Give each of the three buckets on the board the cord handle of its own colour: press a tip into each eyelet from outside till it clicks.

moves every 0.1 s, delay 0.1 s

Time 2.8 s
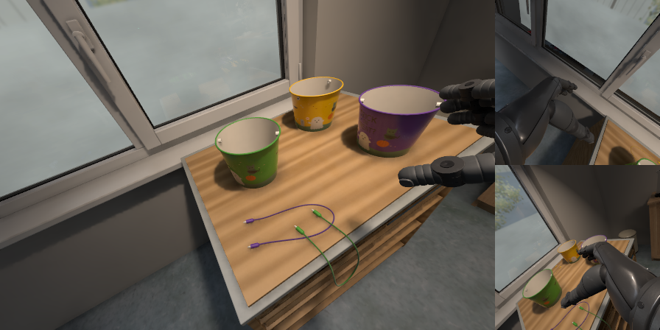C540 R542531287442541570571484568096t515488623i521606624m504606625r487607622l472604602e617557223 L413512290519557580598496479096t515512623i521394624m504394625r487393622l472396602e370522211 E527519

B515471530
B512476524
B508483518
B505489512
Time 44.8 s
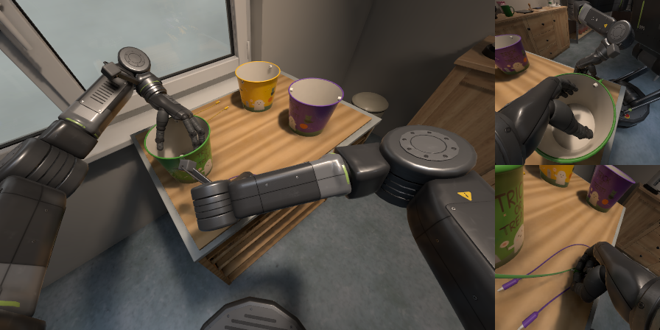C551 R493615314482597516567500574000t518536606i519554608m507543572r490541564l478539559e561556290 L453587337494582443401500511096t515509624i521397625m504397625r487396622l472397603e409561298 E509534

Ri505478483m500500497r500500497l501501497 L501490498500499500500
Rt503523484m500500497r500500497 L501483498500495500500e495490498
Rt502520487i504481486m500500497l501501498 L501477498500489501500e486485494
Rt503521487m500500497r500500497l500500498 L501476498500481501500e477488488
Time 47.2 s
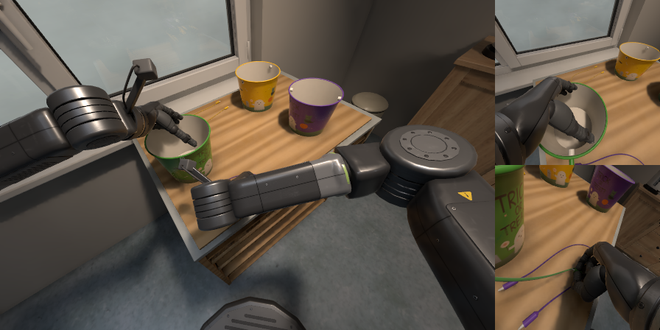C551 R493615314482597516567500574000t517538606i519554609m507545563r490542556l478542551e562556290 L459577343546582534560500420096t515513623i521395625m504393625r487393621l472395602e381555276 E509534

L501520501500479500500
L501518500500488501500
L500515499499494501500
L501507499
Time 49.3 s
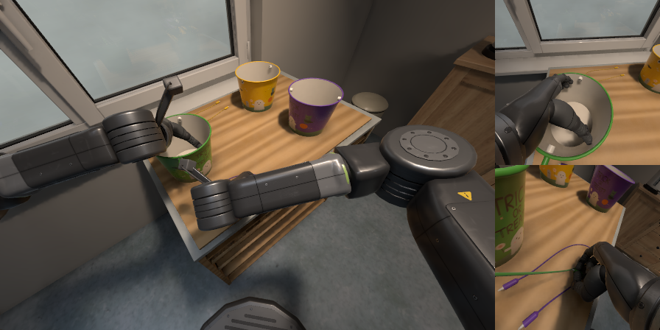C551 R493615314482597516567500574000t517538606i519554609m507546562r490543556l478542550e561556290 L459585344538582543575499434096t512512621i521379613m504380615r488377610l472383593e386559282 E509534

Rt504524483i506476480 Lt503510496i500501501m500497499
Lt503513493r499498499
Lt502515493i500498499m500497499l499496496
Rt504523484 Lt502515493i500498499
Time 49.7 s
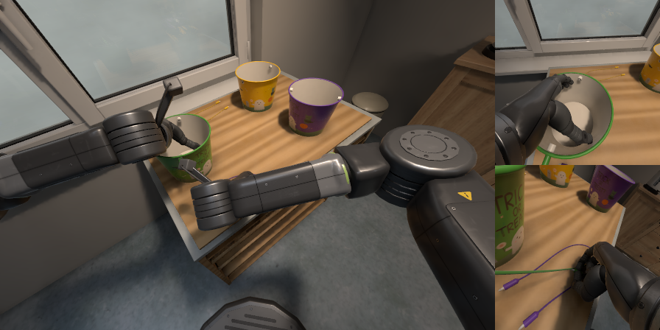C551 R493615314482597516567500574000t517539605i519554609m507546562r490543556l478542550e561556290 L458586344538582543575499434096t513513621i521380614m504379615r488377611l472383592e386559282 E509534

Lt502516493
L501500499i500498498m500496498
Lt503516492i500498499
R501499500 L501500499500501500500
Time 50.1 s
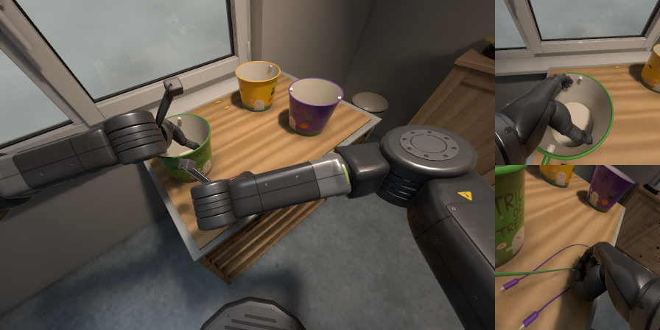C551 R493614314482597516567500574000t517539605i519554609m507546562r490543556l478542550e561556290 L458586344538582543575500434096t512513621i521378613m504380615r488377611l472384593e386559282 E509534

R501496500500499500500 L501499499500502500500t503517491
R500492503500497500500 L501498498500506500500
R497484511500491500500 L501497498501513500500
R495477520500483500500 L501496497501520500500e481493477
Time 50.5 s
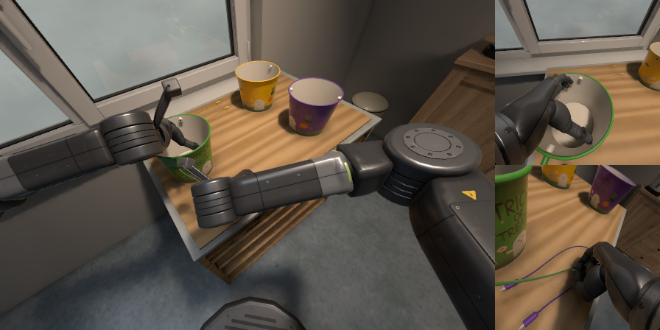C551 R492612316481597515563500577000t517538605i519554610m507546562r490543556l478542550e562554290 L459586343541582539569500428096t512513621i520379614m504380615r488377611l472384593e384559279 E509534

R492471529500475499500 L500496497500527500500
R491469533500469499500 L500496496500530500500
R491467537500466499500e521480496 L500498496500532500500
R493466537500466499500e518482496 L500498496500532500500
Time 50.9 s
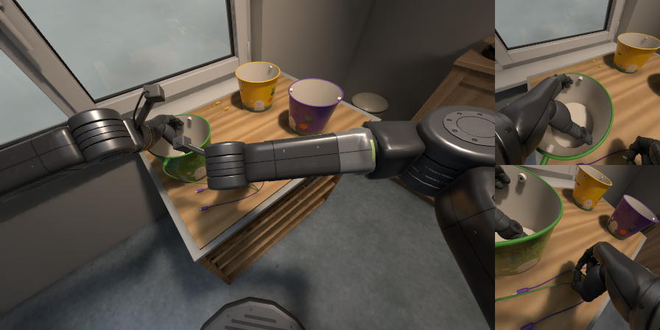C551 R489601329479598506528500596000t517538605i519554610m507546562r490543556l478542550e570546289 L459586342553582520536500407096t512513621i520379614m504380615r488377611l472384593e375556268 E509534

R495465538500466499500e515486496 L499498497500533499500t503518491
R496467539500465499500e509493498 L498498497500533499500
R495472541501465500500e500500500 L498498498501532499500
R491478542501465500500 L499498498501530500500
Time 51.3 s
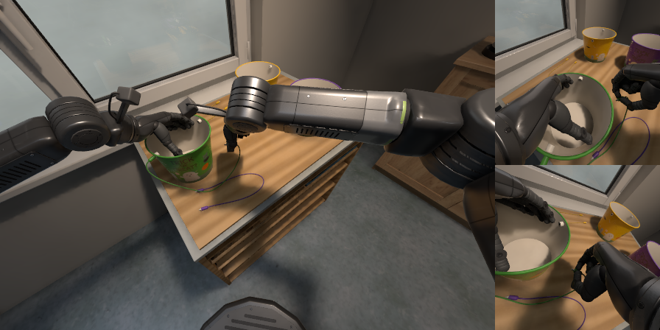C551 R486588344481598496481501598000t517538605i519554610m507546562r490543556l478542550e573542288 L459586339557582495492499400096t512513621i520379614m504380615r488377611l472384593e373555263 E509534

R486486540501468500500 L499499498501526500500
R482492535501471500500 L499501498500521500500
R483497526501477500500 L500502498500513499500
R487499516501485500500 L501501498501506500500
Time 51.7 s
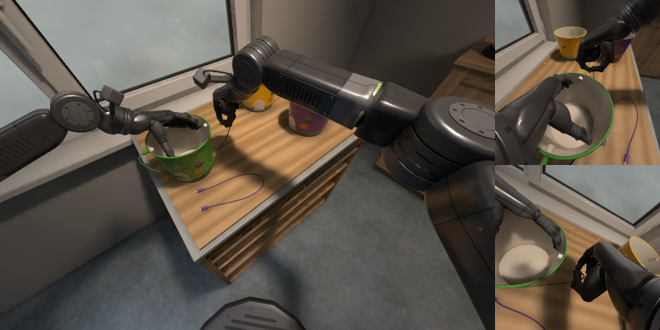C551 R481584358485598489445500583000t517538605i519554610m507546562r490543556l478542550e559546290 L458586339554582479463500407096t513513621i520379614m504380615r488377611l472384593e374556265 E509534

R494500506501492500500 L501501498500502500500
R498499501
hold
hold
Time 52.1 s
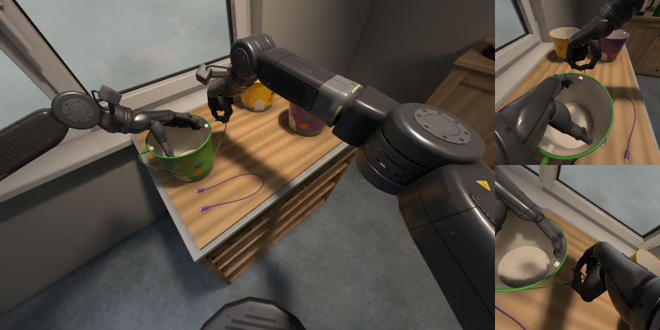C551 R479585361486598489439500579000t517538606i519554610m507546562r490543556l478542550e554547290 L458586339553582478462500408096t513513621i520378614m504380615r488378611l472384593e374557266 E509534

R500499498
R500499495500502500500
R499499492500503499500
R497498489501503499500
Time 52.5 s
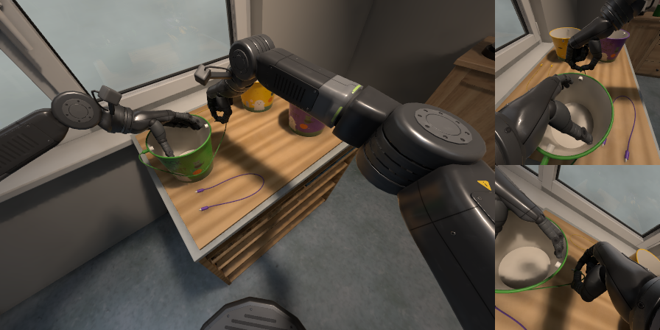C551 R479585359486598489441500580000t517538606i519554610m507546562r490543556l478542550e556547290 L458586339553582478462500408096t513513621i520378614m505380615r488378611l472384593e374557266 E509534

R496499488501503499500
R495499490
R496499493
R495499495
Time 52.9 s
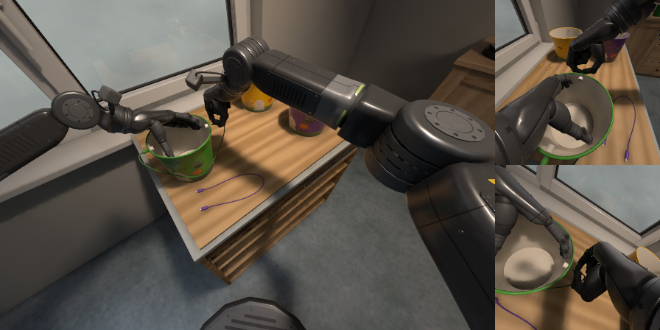C551 R476585356486599490443500582000t517538606i518554610m507546562r490543556l478542550e557546290 L458586339553582478462500408096t513513621i520378614m505380615r488378611l472384593e374557266 E509534

R496499496
R497498497
R499497497
hold
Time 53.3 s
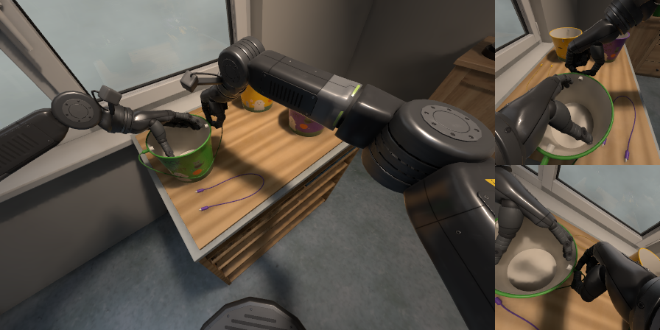C551 R475584355486599490443500582000t517538606i518554610m507546562r490543556l478542550e556546290 L458586339553582478462500408096t513513621i520378614m505380615r488378611l472384593e374557266 E509534

R499497498
R498498497
R497500496
R496500494
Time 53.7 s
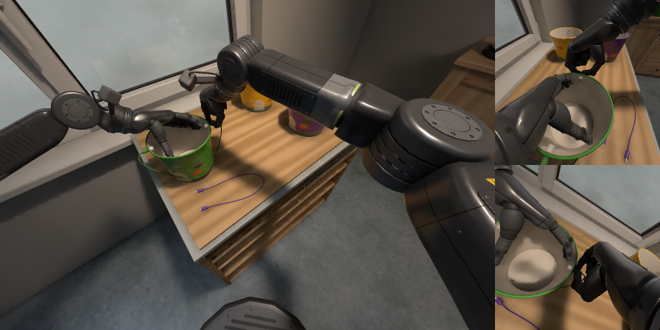C551 R475584355486599490443500582000t517538606i518554610m507546562r490543556l478542550e556546290 L458586339553582478462500408096t513513621i520379614m505380615r488378611l472384593e374557266 E509534

R494500493e496497500
R492500492
R491500492
hold
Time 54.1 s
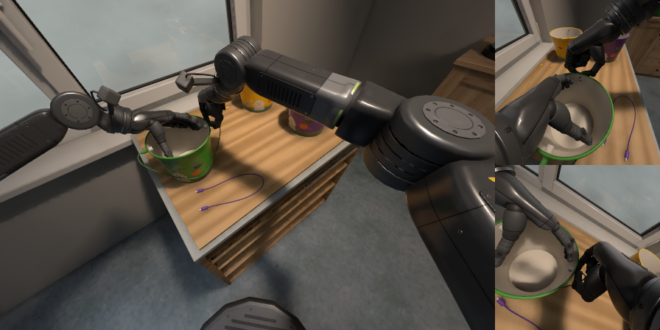C551 R473584354486599491443500582000t515539605i518555610m507546562r490543556l478542550e556545290 L458586339553582478462500408096t511514620i520380614m505381616r488378611l472384594e374557265 E509534

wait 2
R495500494
R494500493
hold
R493500493
hold
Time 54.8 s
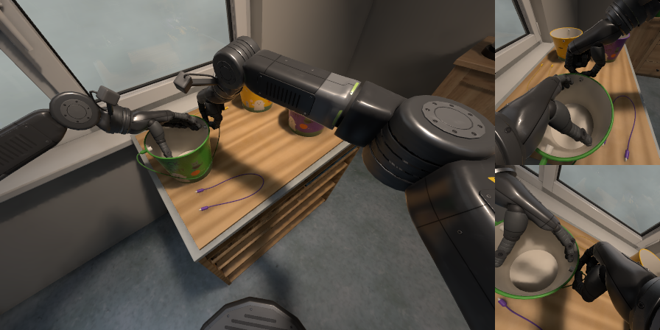C551 R473584354486599491443500582000t515539605i518555610m507546562r490543556l478542550e556544290 L457586339554582478462500408096t511514620i520380615m505382616r488379612l472385594e374557265 E509534

R493500493
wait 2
R497500496
R501500499
R506500502
R510500505
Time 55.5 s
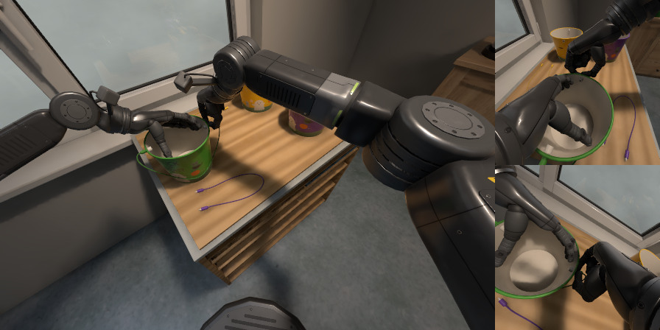C551 R473584354486599490443500582000t516538606i518555610m507546562r490543556l478542550e556545290 L458586339554581478462500408096t511514620i520380615m505382616r488379612l472385594e374557265 E509534

R514500508
R515500509
R513499508
R510499506
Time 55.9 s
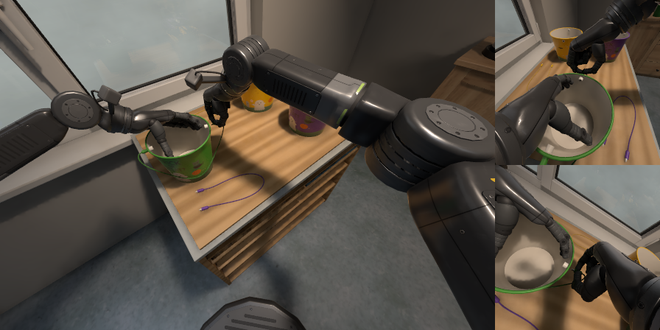C551 R478584357486599490443500582000t517538606i518555610m507546562r490543556l478542550e558546290 L458586339554582478462500408096t512514620i520380614m505381616r488378611l472384594e374557266 E509534

R507499503
hold
Rt505524483
hold
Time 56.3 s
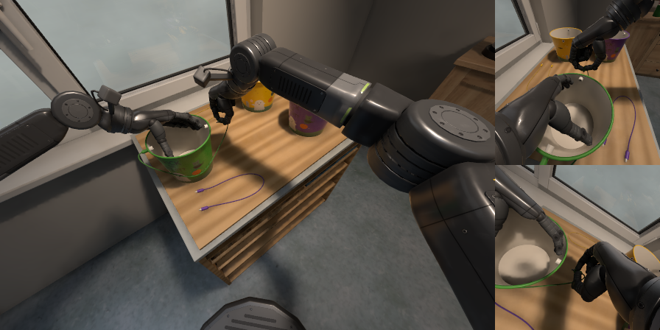C551 R480584358486599490443500582000t517538606i518555610m507546562r490543556l478542550e559546290 L458586339553582478462500408096t512514620i520380614m505381616r488378611l472384594e374557266 E509534

hold
R498499497
R496499495501499499500
R493499493
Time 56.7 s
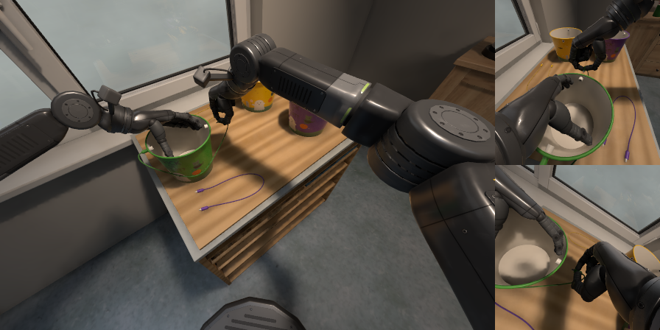C551 R480584358486599490443500582000t517538606i518554610m507546562r490543556l478542550e558546290 L458586339553582478462500408096t512514620i520380614m505381616r488378611l472384594e374557266 E509534

R493499493501498499500
R493499493
R494499494500499499500
R495500495
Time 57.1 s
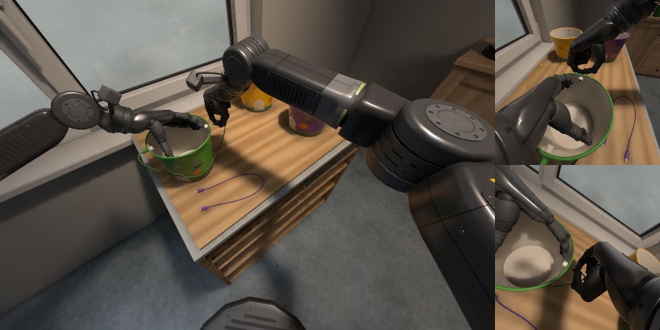C551 R477585356488599491441500581000t517538606i518554610m507546562r490543556l478542550e557546290 L458586339553582478462500408096t512514620i520379614m505381616r488378611l472384594e374557266 E509534

R496500496
R498499497
R499498499
R500497500t505525481
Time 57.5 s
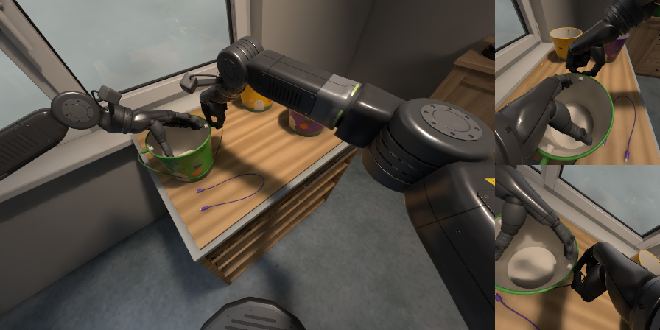C551 R475585355489599491441501581000t517538607i518554610m507546562r490543556l478542550e556545290 L458586339553582478462500408096t512514620i520379614m505381616r488378611l472384594e374557266 E509534

R500496499
hold
R501497497
R502499497
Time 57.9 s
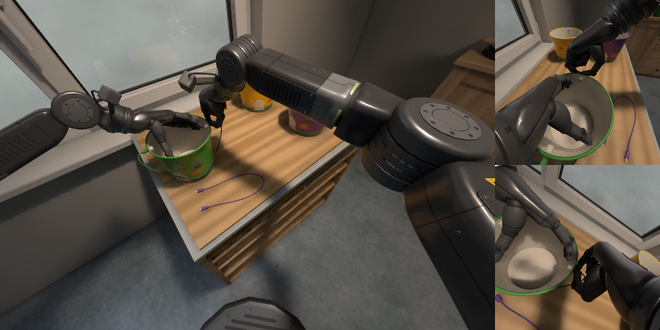C551 R475584355489599491441501581000t517538607i518555610m507546562r490543556l478542550e556545290 L458586339553582478462500408096t512514620i520379614m505381616r488378611l472384594e374557266 E509534

hold
R501501497
R500502497
hold
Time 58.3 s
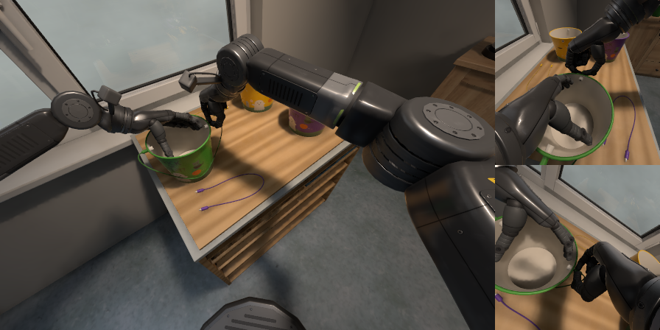C551 R475584354489599491441500581000t517538606i519554610m507546562r490543556l478542550e557545290 L458586339553582478461500408096t512514620i520379614m505381616r488378611l472384594e374557266 E509534

R499502498500499500500
R498501497
R496500496
R495500494
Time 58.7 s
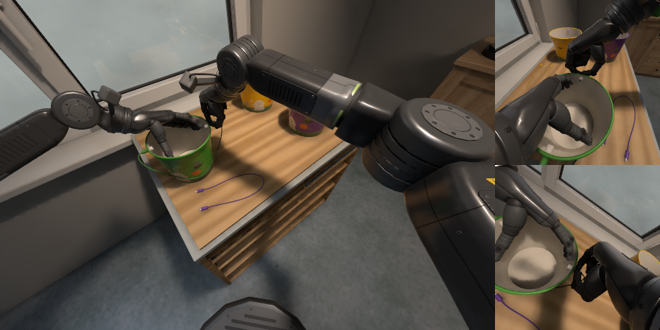C551 R475584355488599491441500580000t517538607i519554610m507546562r490543556l478542550e556545290 L458586339553582478461500408096t512514620i520379614m505381616r488378611l472384594e374557266 E509534

R493500493
R492500492
R491500491e496497499
hold
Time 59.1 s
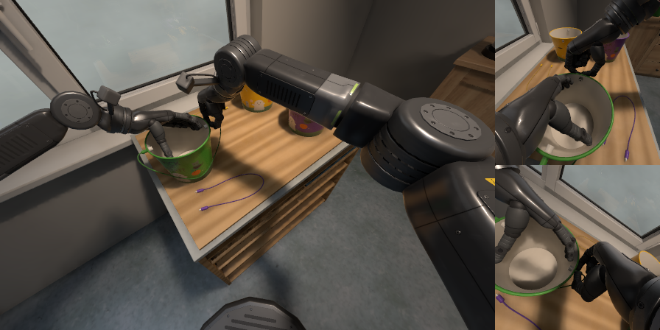C551 R474584354489599491441500581000t517538607i519554610m507546562r490543556l478542550e555545290 L458586339553582478461500408096t511514620i520380614m505382616r488379612l472384594e374557265 E509534

R494500493
hold
Ri506476481
R496500495
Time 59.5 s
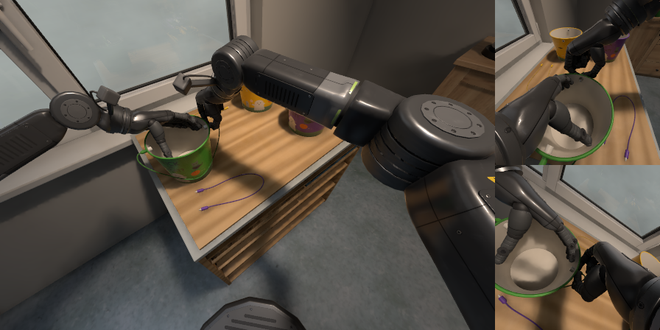C551 R473584353489599491441500581000t516538607i519554610m507546562r490543556l478542550e555544290 L458586339554582478462500408096t511515620i520380615m505382616r488379612l472385594e374557265 E509534

R497500496
R499500497
R501500499
R502500500
R503500501
hold
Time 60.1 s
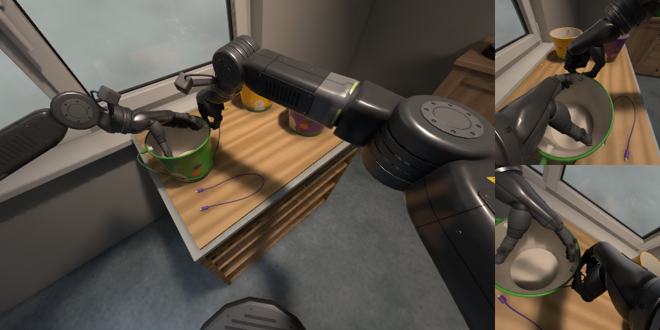C551 R473584354488599491440501580000t517538607i519554610m507546562r490543556l478542550e556544290 L458586339554582478462500408096t511514620i520380615m505382616r488379612l472385594e374557266 E509534

Rt505524481i505478483
Rt504520485i504482487r499500499
hold
R501500499t504520485
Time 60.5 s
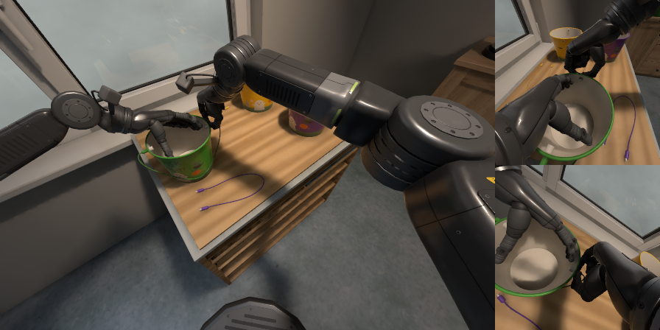C551 R474584354489599491440501580000t518538607i519554609m507546562r490543555l478542550e556545290 L458586339553582478462500408096t512514620i520380614m505381616r488379612l472384594e374557266 E509534

hold
Rt503516489i503486491
Rt501506497i501495498
Rt500499500i500500501
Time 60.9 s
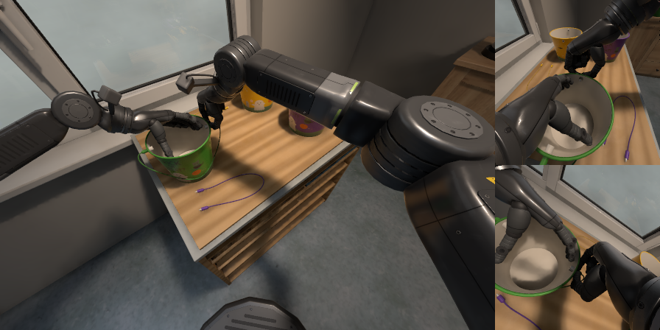C551 R474584354489599491440501580000t518538607i519554609m507546562r490543555l478542550e556545290 L458586339553582478462500408096t512514620i520380614m505381616r488379612l472384594e374557266 E509534

Rt500499500i500501500
Rt500498500i500502500
Rt500498500i500503500
Rt500494499i499507499m500499502r500499502l500499501
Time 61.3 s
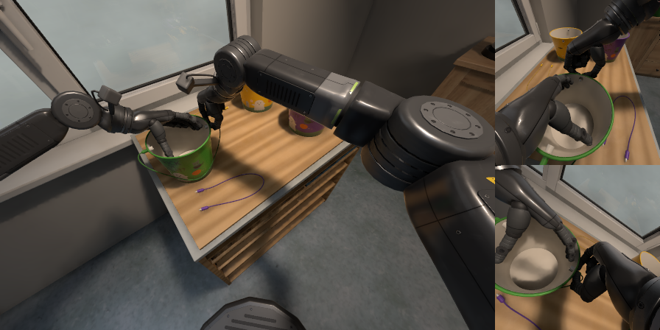C551 R474584354489599491440501580000t518536607i519556610m507546562r490543555l478542550e556545290 L458586339553582478462500408096t512514620i520380614m505381616r488379612l472384594e374557266 E509534

Rt500490501i499511498m500498506r500499504l501497503
Rt500494500i499507498m500498507l500499504
Rt500499500i500502499m500499507r500499506l501498504
Ri500499500m500500506l501499505
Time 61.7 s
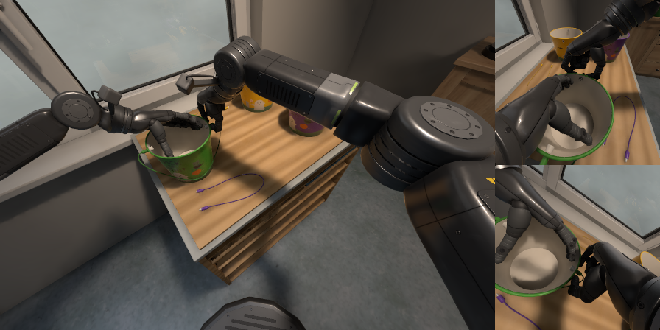C551 R474585354489599491440501580012t518527607i518566608m507543569r490542559l478540554e556545290 L458586339553582478462500408096t512514620i520380614m505381616r488379611l472384594e374557266 E509534

Rr500500504l501499504
Rr500500502
Rr500500502l500500502
hold
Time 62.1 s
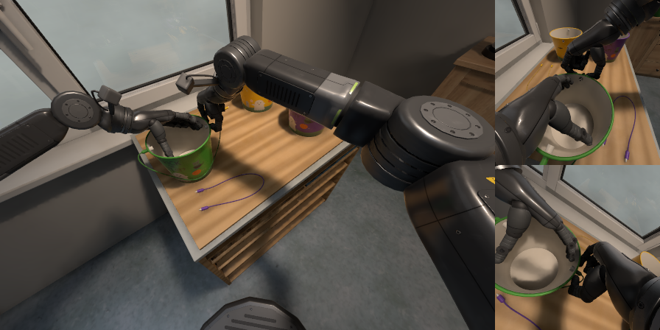C551 R474584354489599491440501580010t518529607i518565608m507544573r490541565l478539559e556545290 L458586339553582478462500408096t512514620i520380614m505381616r488378611l472384594e374557266 E509534

R501498499m500500501
R501496499r500499501
R503490500
R504483501
R507473503
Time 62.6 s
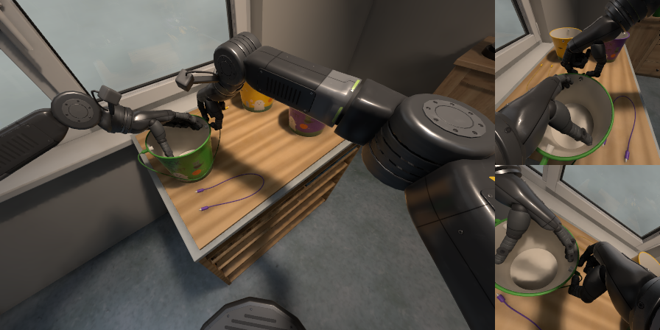C551 R475581354489599491440501580010t518529607i518565608m507543574r490540566l478539559e556543290 L458586339553582478462500408096t512514620i520380614m505381616r488378611l472384594e374557266 E509534

R508467503e497480497
R508468503e497477496 L500499500500500501500
R505475502e495482496 L498496502
R503486500 L492490508
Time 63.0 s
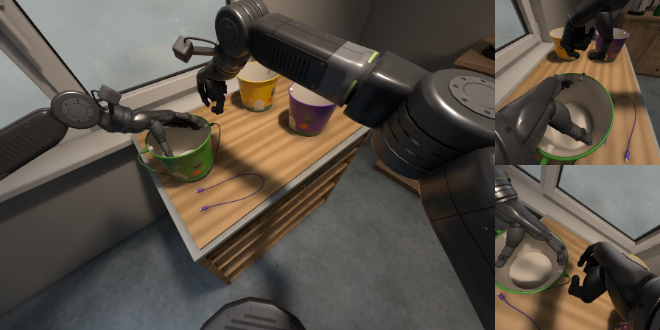C551 R477570356489599491440500580010t518529607i518565608m507543574r490540566l478539559e555535289 L458586339553582478462500408096t512514620i520379614m505381616r488378611l472384593e375557266 E509534

L485486515500501500500
L478486523
R501499499 L473490528500501500500
L469494531500501501500
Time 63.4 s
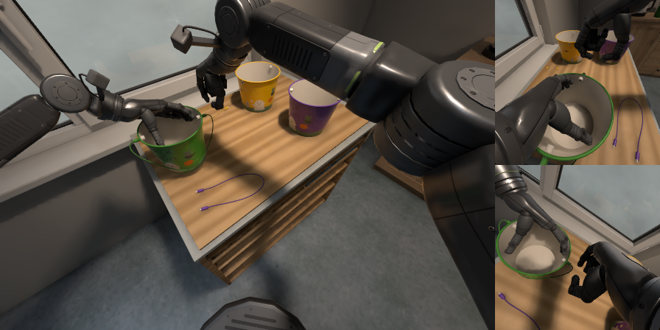C551 R477569356489599491440501580010t518529607i518565608m507543574r490540566l478539559e555534288 L449581348553582477460500408096t512514620i520379614m505381616r488378611l472384593e377557269 E509534

L467497533
L468499533500502500500e515500521
L469501532
L471505529501501501500
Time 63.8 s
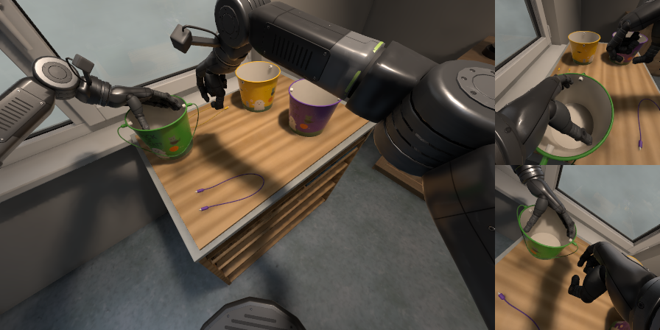C551 R477568355489599491440501580010t518529607i518565608m507543574r490540566l478539559e555534288 L436581361552582475458499409096t512514620i520379614m505381616r488378611l472384593e382556277 E509534

L475508525501501501500
L483511517
L490511510
L496509504
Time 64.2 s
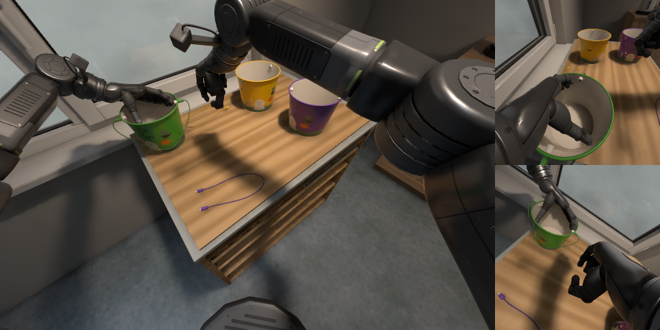C551 R477568355489599491440501580010t518529607i518565608m507543574r490540566l478539559e555534288 L429586369552582475457500410096t512514620i520379614m505381616r488378611l472384593e388558283 E509534

L499505500
hold
hold
hold
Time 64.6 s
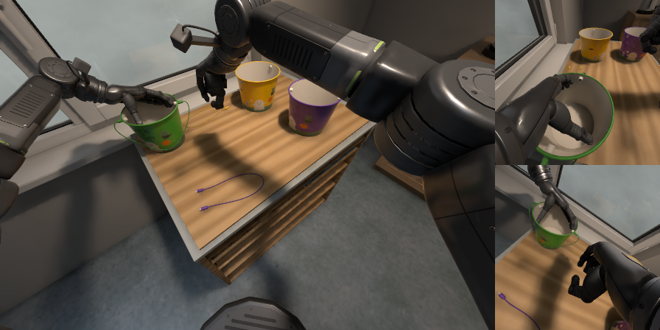C551 R477568356489599491440501580010t518529607i518565608m507543574r490540566l478539559e555534289 L428586370552582476457500410096t513513621i521379614m505381615r488378611l472384594e388558284 E509534

hold
Lt501499501i500514508m499511508r499514510l499511508
Lt502480504i500522511m499516509
Lt501462504i500529510m499519507
Lt501460501i500523505m500514503l500503502
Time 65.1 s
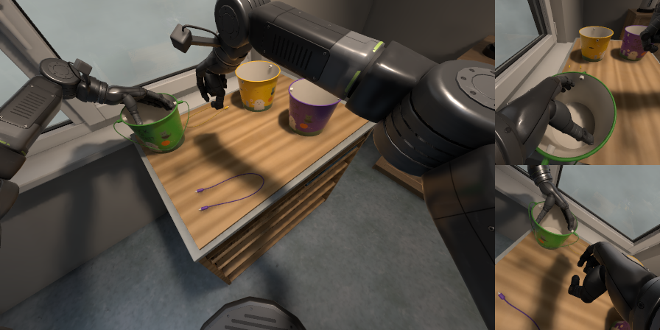C551 R477568355489599491440501580010t518529607i518565608m507543574r490540566l478539559e555534288 L428588370551582475457500410093t515503624i521396623m504393623r487390620l472394601e388558283 E509534

Lt501469498i500519504m500512503
Lt500539494i500485498m500493500
Lt500543498m500489500
Lt500525499i500493498m500500499r500508501l500505503
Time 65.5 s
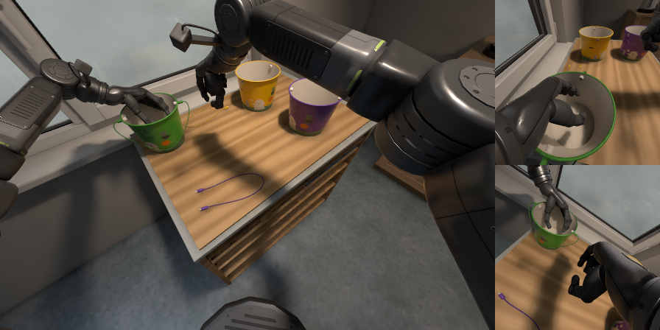C551 R477568355489599491440501580010t518529607i518565608m507543574r490540566l478539559e555534288 L428587370551582476457500410077t515494625i521403626m504399626r487392621l472395602e388558283 E509534

L501497499t500504500i500499500m500501500r500505500l500502502
R501498498 L501492498t500503500i500496499m500497500r500498500l500499500
L501484498t500506499
L501475499
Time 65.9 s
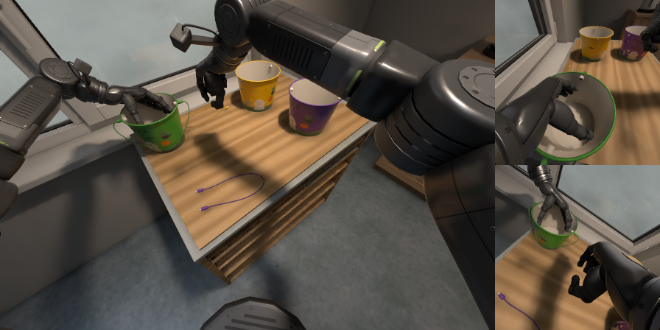C551 R477568355489599491440501580010t518529607i518565608m507543574r490540566l478539559e555534288 L428586369551582475457500410096t515510623i521396624m504395625r487394622l472396603e388557283 E509534

L501468499
L501465499
L501467498
L501474499
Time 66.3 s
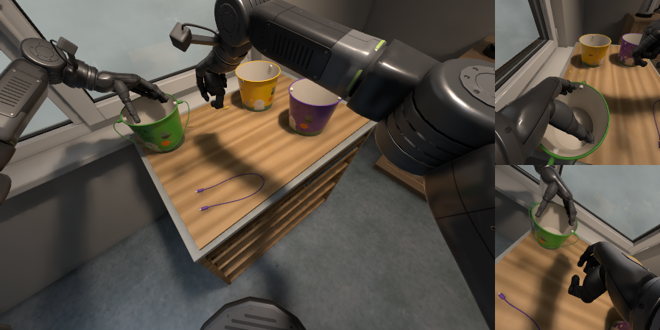C551 R477568355489599491440501580010t518529607i518565608m507543574r490540566l478539559e555534288 L428574370552582476457500410096t515513623i521394624m504393625r487392622l472396602e389553285 E509534

L501483499
L501491499
hold
hold
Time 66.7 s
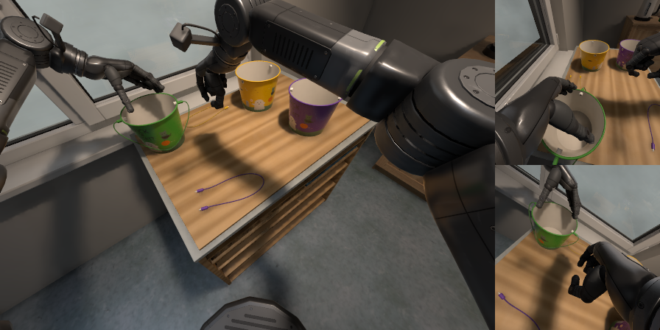C551 R477568355489599491440501580010t518529607i518565608m507543574r490540566l478539559e555534288 L428568370552582476457500410096t515513623i521394624m504393625r487392622l472396602e390551286 E509534

hold
hold
hold
L501499498
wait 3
Lm500503500
Li498500500m500523498r500512501l501503502
Li496500500m501551481r500541494l503527507
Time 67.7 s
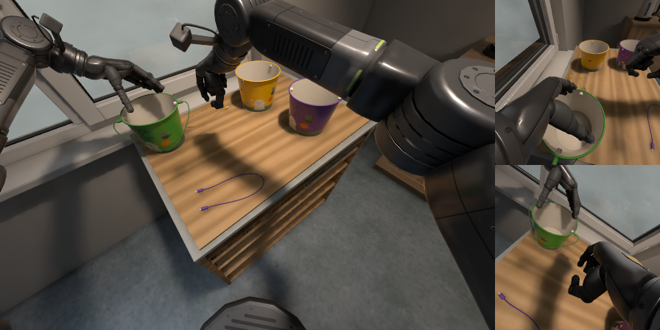C551 R477568355489599491440501580010t518529607i518565608m507543574r490540566l478539559e555534288 L428568369551582475457500410096t515513623i520393624m504401625r487396622l472396603e390551285 E509534

Lt500499500i495501500m502553461r502562468l506556494
Lm502534458r503550450l507559465
Lm501512474r502522455l504534455
Lr501504477
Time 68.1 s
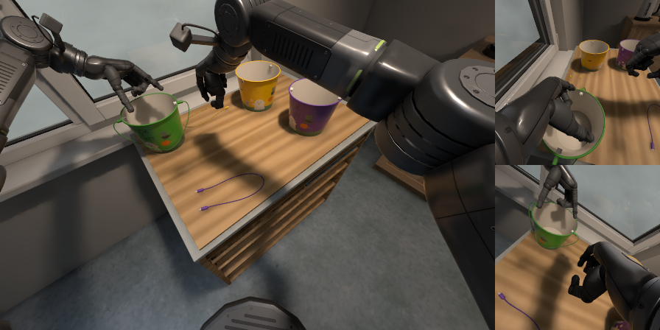C551 R477568355489599491440501580010t518529607i518565608m507543574r490540566l478539559e555534288 L428568369551582475457500410072t515512623i515394624m506455581r490460575l479462574e390551285 E509534

Lm500501493l500499486
Lr500500498l500499495
Lr500500498l500499497
hold
